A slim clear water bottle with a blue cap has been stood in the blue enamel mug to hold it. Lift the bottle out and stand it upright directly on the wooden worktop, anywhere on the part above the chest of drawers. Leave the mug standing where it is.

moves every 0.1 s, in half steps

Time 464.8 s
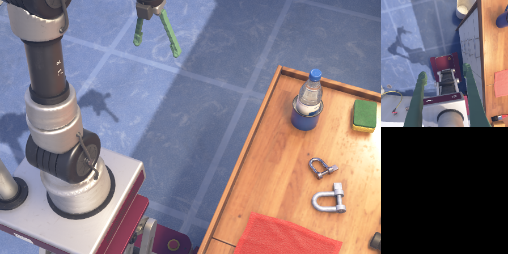C556 R468742477500600500592500460096e428630408

R499500498
R507498496
R518498495
R542500494
R567504491502500499500
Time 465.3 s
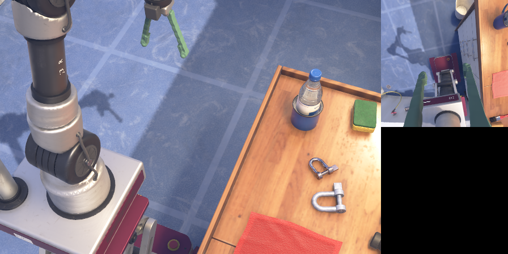C556 R475742477500600500592500460096e430631409

R588504492
R602504489502500499500
R606504489502500499500
R606504489
R606504489503500497500
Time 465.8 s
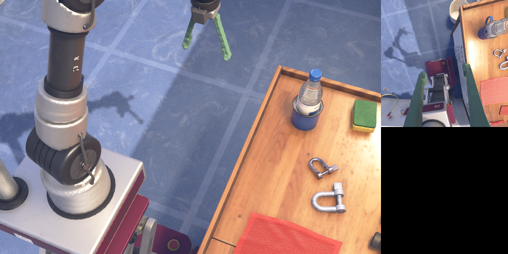C556 R503744474500600501592501460096e442635417

R606506489
R606504489
R606504489502500499500
R606506489503500497500
R606506489503500497500
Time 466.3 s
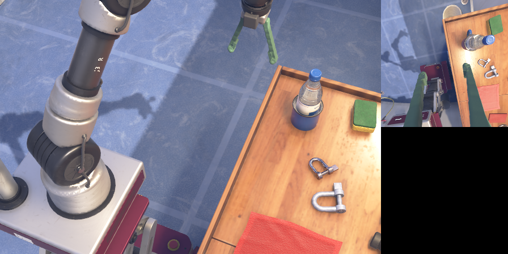C556 R532746472501600503592501461096e460643423

R604506490
R605506490503500497500
R604508490
R600510489503500497500
R591514490
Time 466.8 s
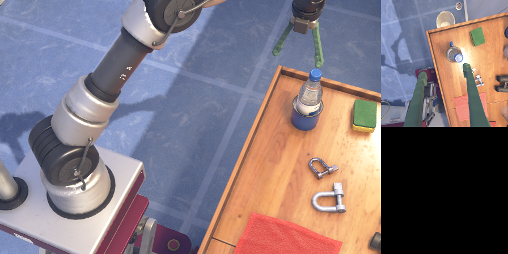C556 R561748469502600505592500461096e480657427

R576516492503500497500
R552516493
R527514494
R509510497
hold
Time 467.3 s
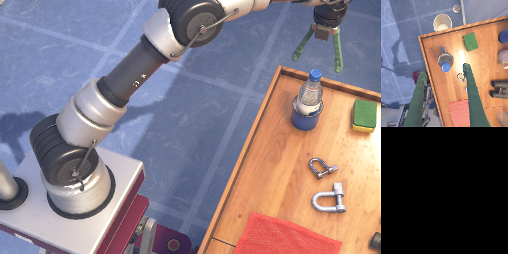C556 R572752469502600506592500461096e490668428

R499498496
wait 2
R497500497
hold
R495498494
R495498494
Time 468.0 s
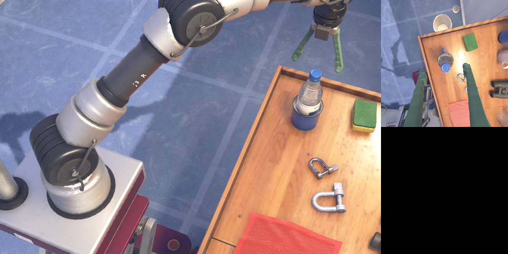C556 R572752469503600506592500461096e490667427

hold
hold
R499512496502502501495
R500528494502502501479
R500544494
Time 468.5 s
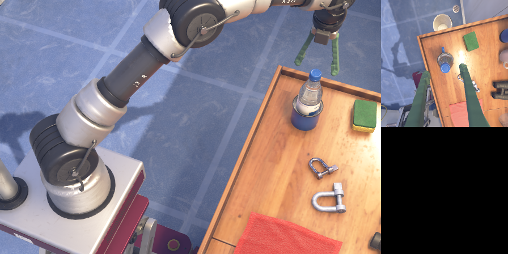C556 R572756468503600506592500460075e490668427

R501552498500500500480
R499546498
R499530498
R499512498502500499500
hold
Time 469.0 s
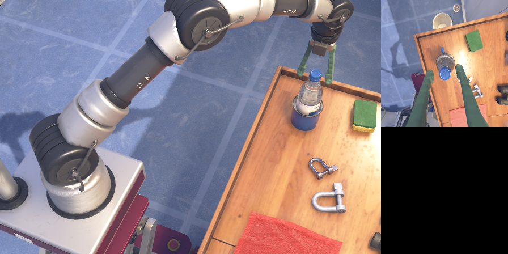C556 R572765469503600507592500460060e492671428

R497498495
R497498495500500500460
R497498495500500500460
R497498495500500500460
R497498495500500500467
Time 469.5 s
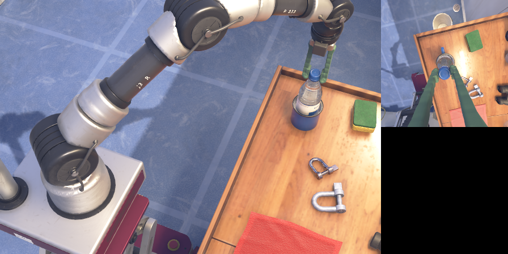C556 R572765469503600507592500460028e492671428

hold
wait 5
R497488495
R497476495
R499454496
R497438495
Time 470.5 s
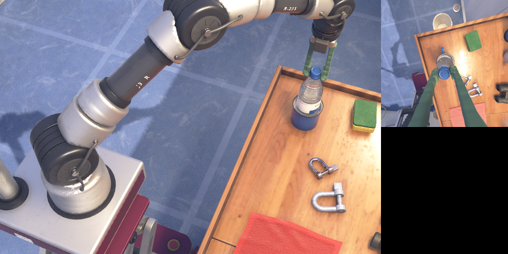C556 R572761468502600507592501460028e492670428

R497422495
R495416494
R495428494
R495442494
R495462494
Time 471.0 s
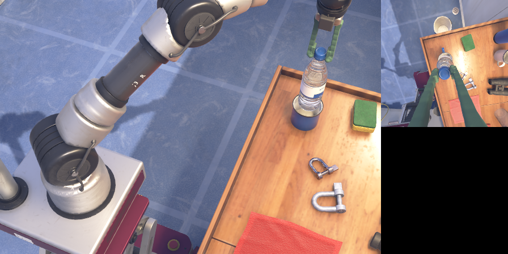C556 R572742468503600507592500460028e489666426

R497476495
R495488494
hold
hold
R497496497
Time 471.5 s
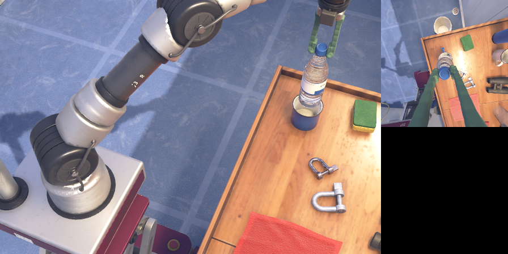C556 R572740468502600507592500460028e489666426

hold
hold
R490496486
R482496476
R472494456
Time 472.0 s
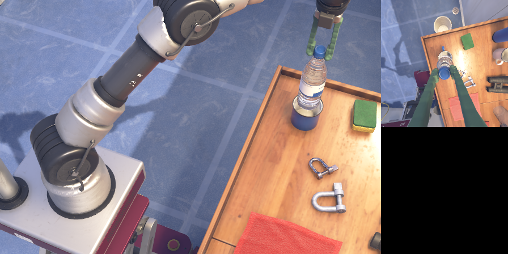C556 R570740466503600507592500460028e488664425

R460494440
R450496424
R446502418
R450524424
R461548438
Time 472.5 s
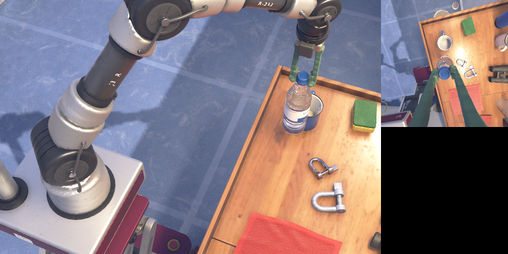C556 R557744446503600507592500460028e476649414

R475568459
R486574479
R492566491
R497552495
R499538496
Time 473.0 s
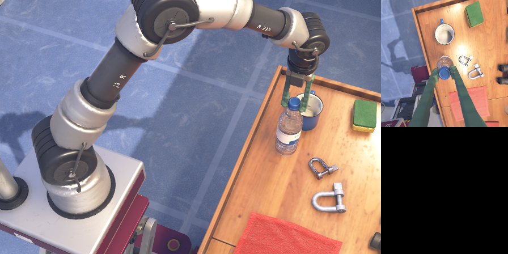C556 R555763443502600507592501460028e479651414

R499524496
R499512498
R497508497
hold
hold
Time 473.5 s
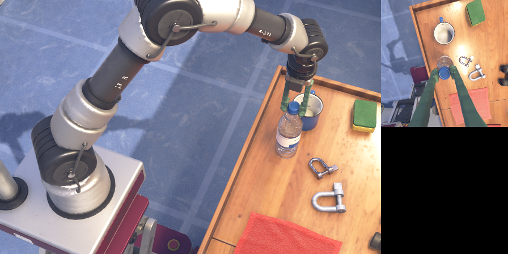C556 R555766443503600507592500460028e480652414

R499496498
hold
hold
hold
R499498498500500500525
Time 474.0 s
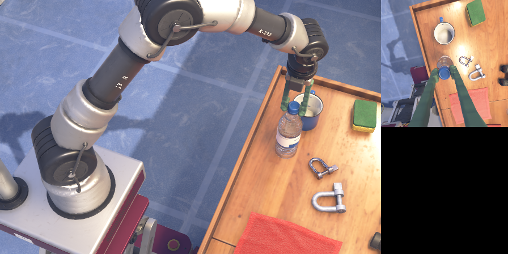C556 R555766443503600507592500460028e480653414

hold
R497500497
hold
R499498496500500500540
R499492496500500500540
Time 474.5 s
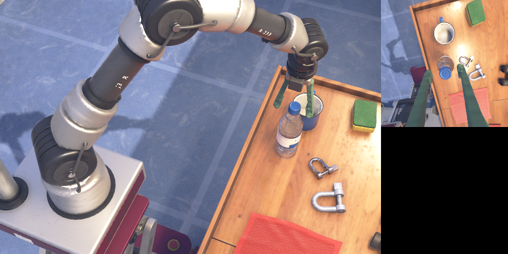C556 R555766443503600506592500460080e480653414

R497482495500500500529
R496458493
R497430491
R497420491
R497426491
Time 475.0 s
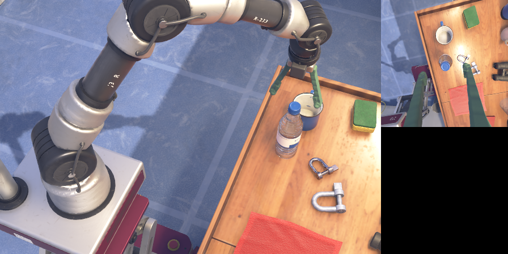C556 R554751442503600507592500460096e475648412

R496444493
R497464495
R499482496
hold
hold
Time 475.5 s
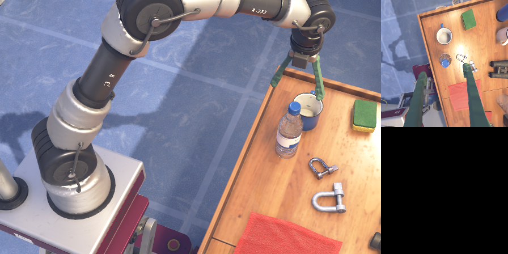C556 R554744441503600506592500460096e472646411

hold
hold
hold
hold
hold
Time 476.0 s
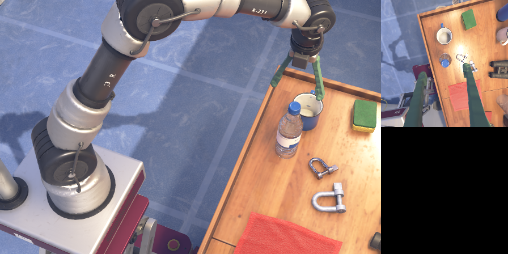C556 R554744441503600506592500460096e472646411

hold
hold
hold
hold
hold
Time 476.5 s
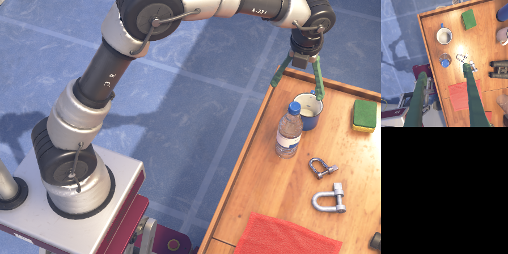C556 R554744441503600506592500460096e472646411

done
